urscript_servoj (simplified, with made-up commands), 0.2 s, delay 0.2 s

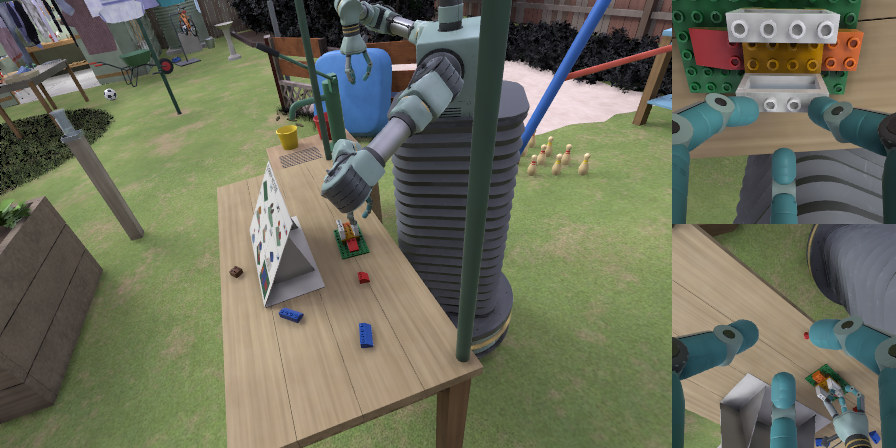R joints 101 44 -71 126 -118 135 82, 365 -189 420, 0 0 -100, -69 72 0, 39, tips 0 -28 146, 24 14 146, -24 14 146. L joints 54 57 -88 134 -156 101 16, 305 243 89, 0 0 -100, 85 -52 0, 38, tips 0 27 146, 23 -14 146, -24 -14 146. Torso joints 421. Base. Camera -15 1163 802, 32 -73 -60, -95 -28 -16
right: servoj([1.7669, 0.7716, -1.2476, 2.1905, -2.0512, 2.3509, 1.4327])
right: rq_move(185)
right: set_thumb([0.000, -0.028, 0.146])
right: set_index([0.024, 0.014, 0.146])
right: set_middle([-0.024, 0.014, 0.146])
left: servoj([0.9467, 0.9904, -1.5437, 2.3393, -2.7153, 1.7594, 0.2840])
left: rq_move(187)
left: set_thumb([0.000, 0.027, 0.146])
left: set_index([0.023, -0.014, 0.146])
left: set_middle([-0.024, -0.014, 0.146])
set_torso([0.421])
set_base([0.000, 0.000, 0.0000])

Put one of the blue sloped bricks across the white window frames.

right: servoj([1.7667, 0.7720, -1.2462, 2.1930, -2.0505, 2.3511, 1.4350])
right: set_index([0.024, 0.014, 0.147])
right: set_middle([-0.024, 0.014, 0.147])
left: servoj([0.9670, 0.9964, -1.5343, 2.3587, -2.6961, 1.7812, 0.2793])
left: rq_move(184)
left: set_thumb([0.000, 0.028, 0.147])
left: set_index([0.024, -0.014, 0.146])
left: set_middle([-0.025, -0.014, 0.146])
set_base([0.000, 0.000, -0.0001])
